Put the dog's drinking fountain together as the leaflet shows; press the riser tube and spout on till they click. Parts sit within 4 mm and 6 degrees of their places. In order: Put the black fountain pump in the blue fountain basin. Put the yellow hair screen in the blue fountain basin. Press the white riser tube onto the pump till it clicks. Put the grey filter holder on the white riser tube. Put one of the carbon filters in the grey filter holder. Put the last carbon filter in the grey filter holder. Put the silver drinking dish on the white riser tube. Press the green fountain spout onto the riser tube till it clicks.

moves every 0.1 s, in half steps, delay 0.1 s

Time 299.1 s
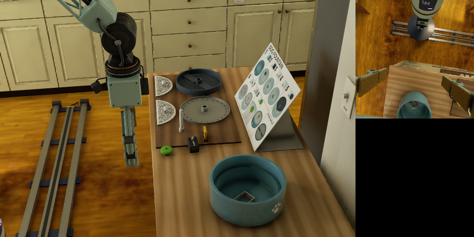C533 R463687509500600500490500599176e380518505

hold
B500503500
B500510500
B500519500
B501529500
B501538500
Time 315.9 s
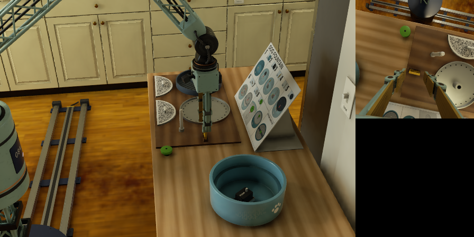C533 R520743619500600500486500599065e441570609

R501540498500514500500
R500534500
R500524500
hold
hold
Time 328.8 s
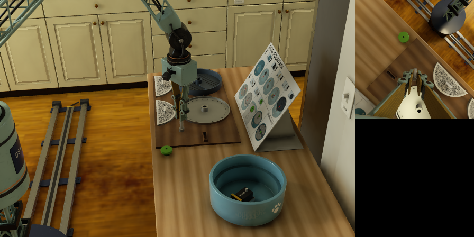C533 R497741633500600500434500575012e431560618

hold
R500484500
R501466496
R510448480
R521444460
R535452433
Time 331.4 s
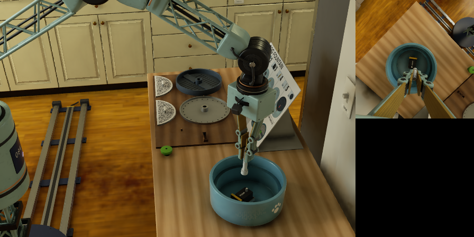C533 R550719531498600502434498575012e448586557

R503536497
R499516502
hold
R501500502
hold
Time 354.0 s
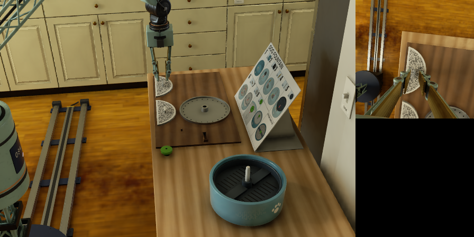C533 R475747726500600500600500505030e414573676

R500536500500496500500
R501528498
R500516500
hold
hold
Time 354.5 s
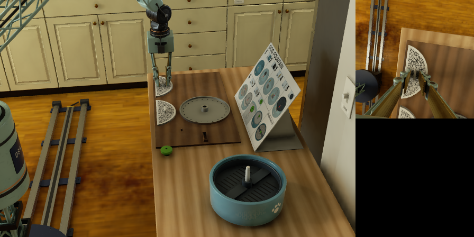C533 R475754726500600500600500508030e417578679

R500500500500500500470
hold
hold
hold
hold
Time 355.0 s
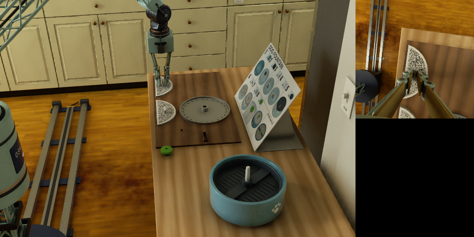C533 R475754726500600500600500508007e417578679

hold
hold
hold
R502484494500496500500
R506468487500488500500
R513458462500478500500
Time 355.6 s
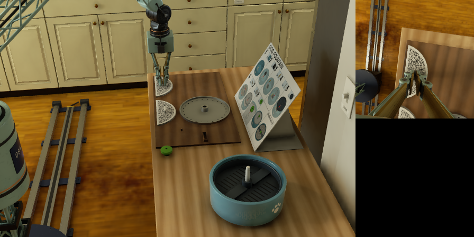C533 R475753726500600500600500509006e416577678

R524460434499472502500
R533464412499468502500
R536472402499466502500
R538480399498466499500
R538482394498466501500
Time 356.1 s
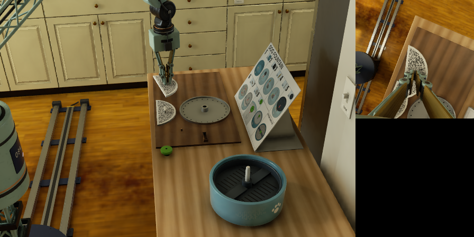C533 R481743708500600501594499535006e418568664

R537484396498468501500
R535484396496468501500
R535486396496468499500
R537486396496468499500
R539486397498468499500
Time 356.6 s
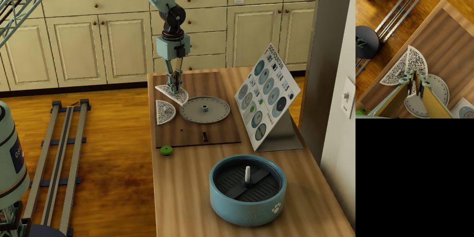C533 R492738676500600501576499566006e425562642

R537484398498468499500
R537484396496466499500
R537484396496466499500
R537486396496468499500
R537486396496468499500
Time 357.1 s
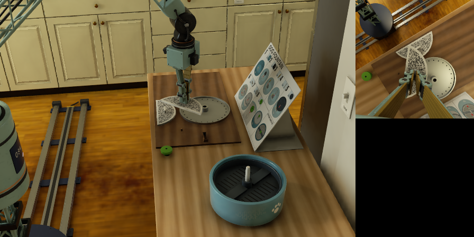C533 R502734650499600501553499585006e428560627

R537486396498468499500
R537484396498468499500
R537484396496468499500
R537486396496468499500
R539486397496468499500
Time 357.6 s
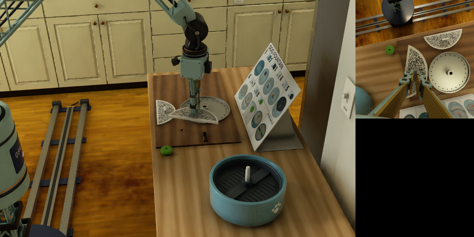C533 R512730622499600501524499597006e432560609

R537486396498468499500
R537484396499468498500
R537486396497468497500
R537486398497468497500
R537484396496468499500
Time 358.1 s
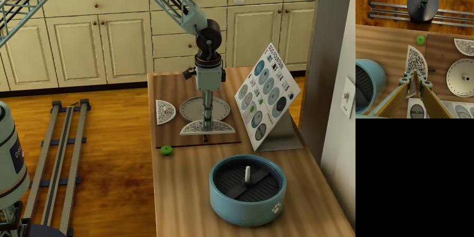C533 R523726590499600501490499599006e436563589

R537484396498468499500
R537486396499468498500
R537488396499468498500
R537488396497466497500
R536494400497466497500
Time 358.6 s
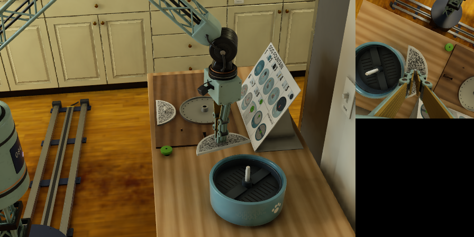C533 R532722565499600501462498593006e438567576

R534502408496468499500
R530512423497470497500
R522522444497474497500
R510526470497482497500
R503524490499490498500
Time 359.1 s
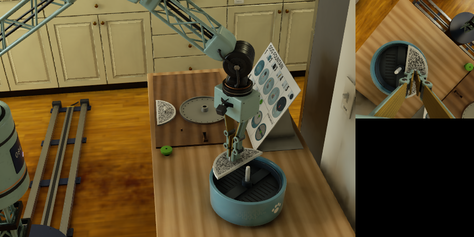C533 R540723542499600501436499577006e443576563

R500516500
R499504502498500499500
hold
hold
R502512499
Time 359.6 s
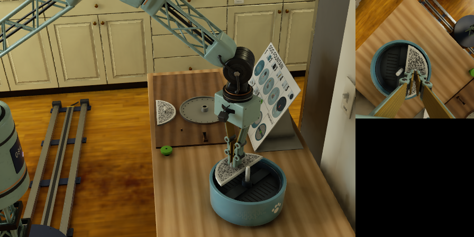C533 R541727540500600500433500574006e444578563

R502524499
R502528499
R500522500
R500520500
R499522502
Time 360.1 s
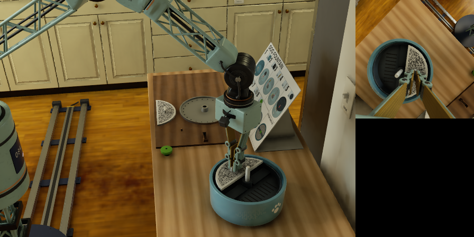C533 R541732540499600500433500574006e446581562

R498522501
R498522501
R500520500501500498500
R502516501
hold
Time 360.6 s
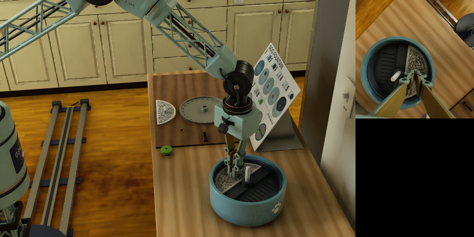C533 R541738540500600500433500574006e448584562

R500502500
hold
hold
R500502500500500500514
hold
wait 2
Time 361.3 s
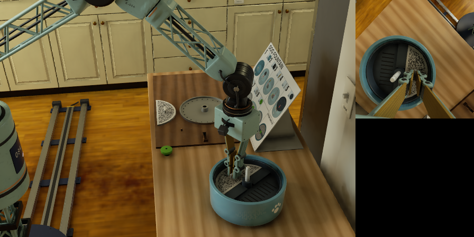C533 R541739540500600500433500574014e448584562

hold
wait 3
R499482502
R496464507500498500500
R484448529500494500500
R475448553500490500509
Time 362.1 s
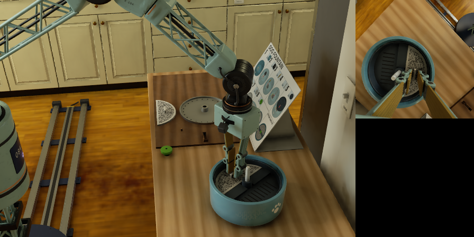C533 R540735541500600500433500574021e447582562

R464460577499486502500
R456478590499482502500
R453496595499482502500
R453504595501482502500
R452510597501482502500
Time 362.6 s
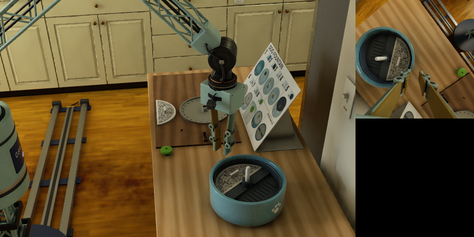C533 R530727561502600499423502564030e439568575

R452510597501482504500
R453510595501480504500
R455512595503480503500
R455510595503482503500
R453508595503482503500
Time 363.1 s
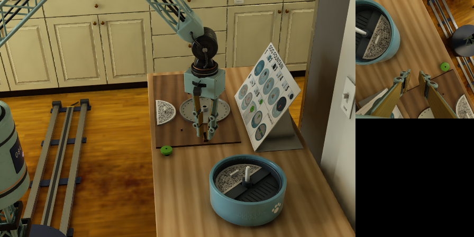C533 R518730588501600499413502549030e434561590

R452512597503482503500
R453510595501482502500
R455508595501482502500
R455510595504482501500
R453512595503482503500
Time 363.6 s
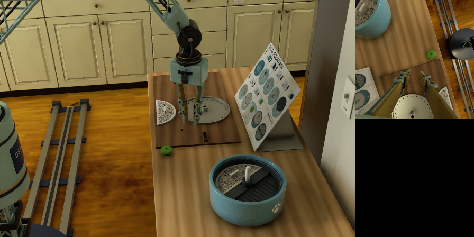C533 R504733617501600499405501532030e428556610

R453510595503482503500
R454510597501482502500
R452510597502482501500
R454512597504482501500
R453514593503480503500
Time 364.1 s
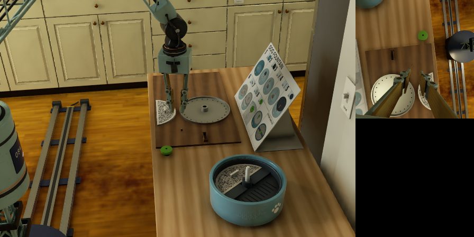C533 R492735641501600498401501516030e424555623

R456518592503480503500
R459524588504482501500
R466532569504484501500
R474536549504486501500
R486534527504490501500
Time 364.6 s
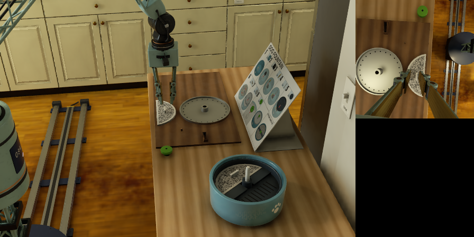C533 R480741664501600499400501499030e421557640

R495526511502494501500
R500514500
hold
R501500498502500501500
R500500500
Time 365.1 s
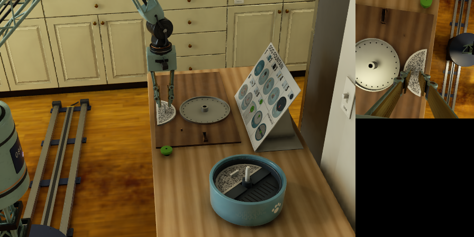C533 R479747668501600499400501494030e423561643

hold
hold
hold
R500516500
R500532500500502500500
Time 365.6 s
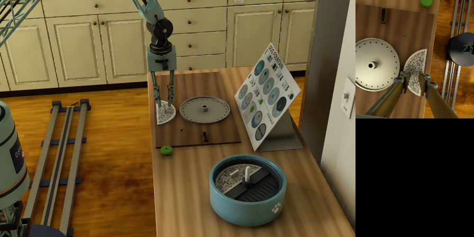C533 R479747668500600500400500493030e423561643

R502536501
R501526498
R501514498
R500506500
hold
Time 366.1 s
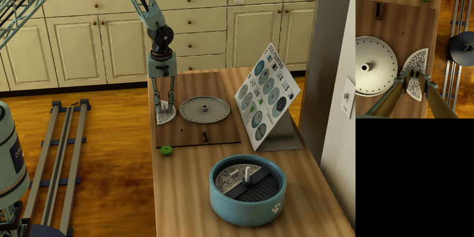C533 R479754668500600500400500494030e427566644

R500500500500500500470
hold
hold
hold
hold
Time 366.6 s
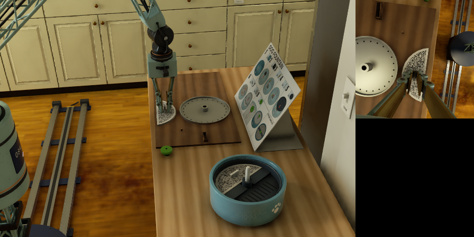C533 R479754668500600500400500494008e427566645

hold
hold
hold
R501484496500502500500
R505466489500504500500
R518454466500508500500
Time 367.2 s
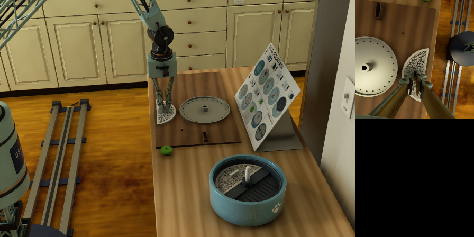C533 R479753667500600500400500495006e426565644

R533454443500512500500
R544458423501514502500
R547464413499514502500
R550472410498514499500
R550474410498514499500
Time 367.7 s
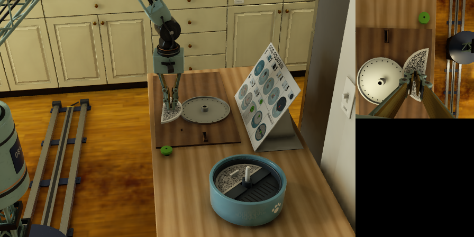C533 R488741651500600501400500506006e426558630

R550476410496514499500
R550476408496514499500
R548476408496514499500
R550476408499514498500
R550478410499514498500
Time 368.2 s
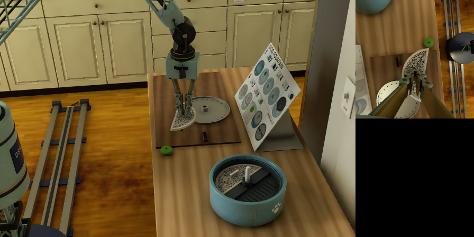C533 R501734626499600501402499519006e429557613

R550476410496514499500
R550476408496514499500
R550478408496514499500
R550476408499512498500
R550476410499512498500
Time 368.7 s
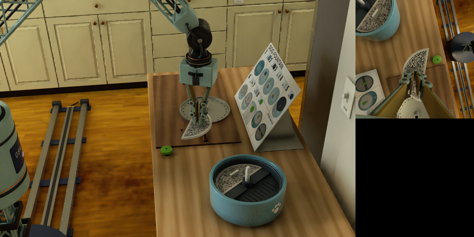C533 R516727598499600501406499533006e433560594

R548478410496514499500
R550478410496514499500
R550478410497514497500
R550476408499514498500
R550478408499514498500
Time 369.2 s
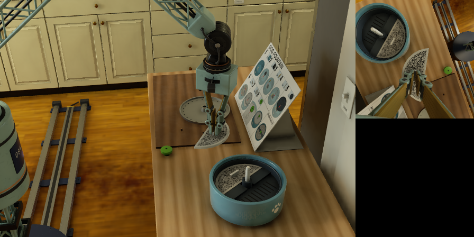C533 R530720573499600501411499545006e437565580

R550478410499514498500
R548476410497514497500
R548476408496512499500
R552478411498512499500
R550482410499514498500
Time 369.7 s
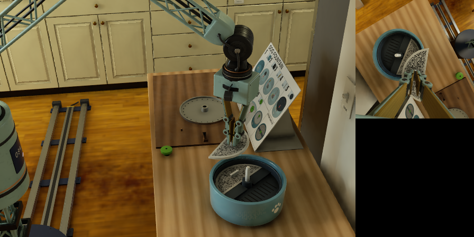C533 R542714551499600501416499555006e441572569

R550488408497516497500
R550498410497516497500
R548524416497518497500
R541546428499518498500
R528560452497516495500
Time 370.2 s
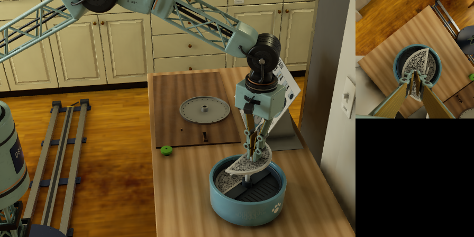C533 R556714524498600501427498568006e451594553

R517560478497512495500
R506548493497508495500
R502534501
R499514502
hold
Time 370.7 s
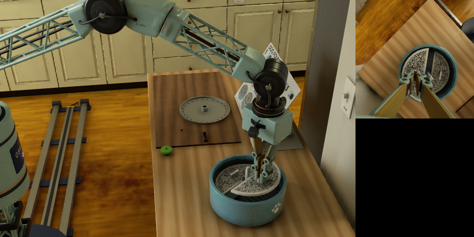C533 R559726519500600500433500574006e454600551

R500500500
hold
hold
hold
R499512502
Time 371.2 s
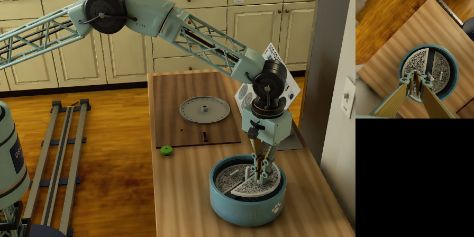C533 R559727519500600500433500574006e453600551

R499524502
R499528502
R499520502
R500518500
R500522500
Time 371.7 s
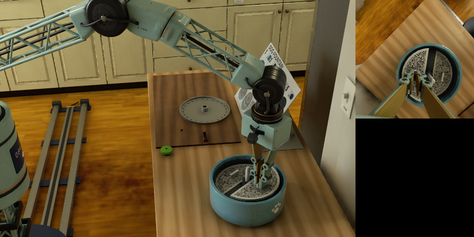C533 R559732520500600500433500574006e455602550

R501524498
R501522498
R500520500
R500516500
hold
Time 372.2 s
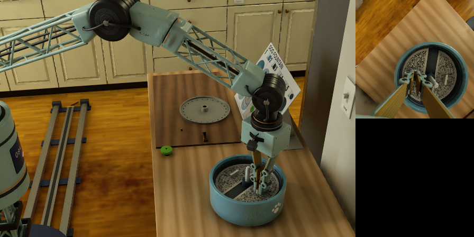C533 R559738519500600500433500574006e456605550

hold
hold
R500502500500502500514
hold
R502502501500500500500
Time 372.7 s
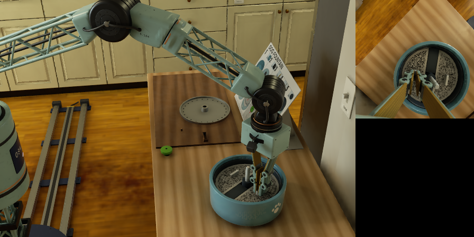C533 R559739519500600500433500574008e456606550

hold
R500500500
hold
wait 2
R500482500
R499460502
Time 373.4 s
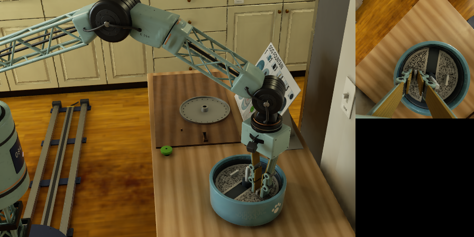C533 R559739519500600500433500574021e456606550

R497432510
R495416519
R491414541
R485422562499500502533
R479448583
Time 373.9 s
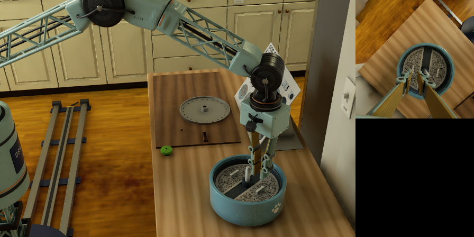C533 R558721524501600500433501574021e451594554

R475472597
R475496605
R474510607
R473516605
R474518603
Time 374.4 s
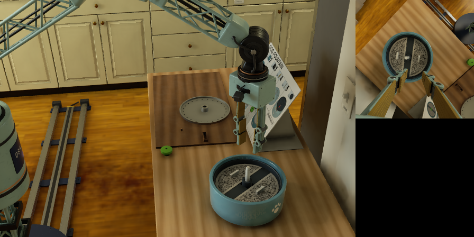C533 R552715550501600499433501574054e446579569

R476516603
R476518603
R473518605
R473516605
R476516603
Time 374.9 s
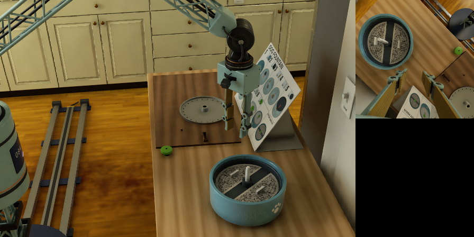C533 R544720581500600499433501574054e443572589

R474518603
R474518603
R473516605
R475518605
R475518605
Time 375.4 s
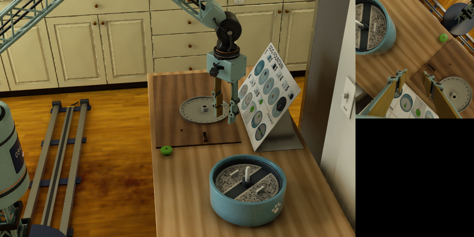C533 R538725607500600499433501574054e442571602

R474518603
R476516603
R476516603
R473518605
R473522605
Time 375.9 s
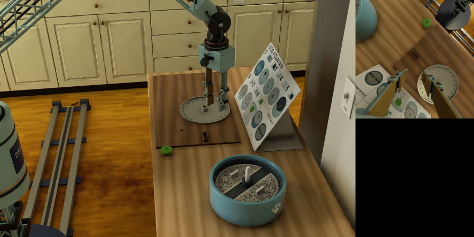C533 R531729636500600498433501574054e440571619

R474524603
R475532597
R477538589
R483546570
R489550549
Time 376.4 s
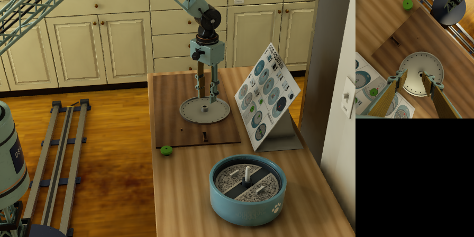C533 R523738665500600498433501574054e439578638

R495544526
R497530510
R498514499
hold
hold
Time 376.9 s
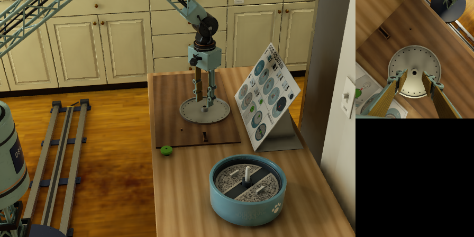C533 R522747670500600499433501574054e441582641

hold
R500510500
R500520500
R500528500
R501530498
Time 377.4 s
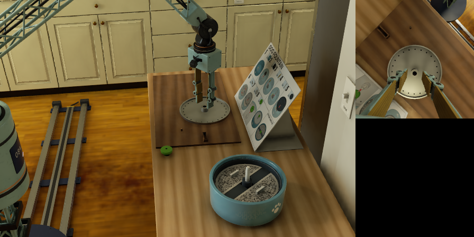C533 R522749670500600500433500574054e442583640

R500526500
R500518500
R500508500
hold
hold
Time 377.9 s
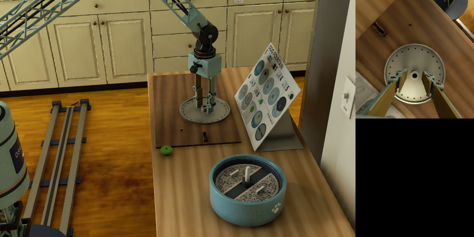C533 R522754669500600500433500574054e444586641

R500498500500500500460
R500500500500500500460
R500500500500500500460
R500500500500500500460
R500500500500500500466
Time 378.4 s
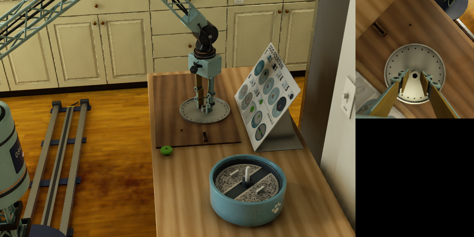C533 R522755669500600500433500574034e444586641

hold
hold
hold
R501484496
R502466486
R507450460
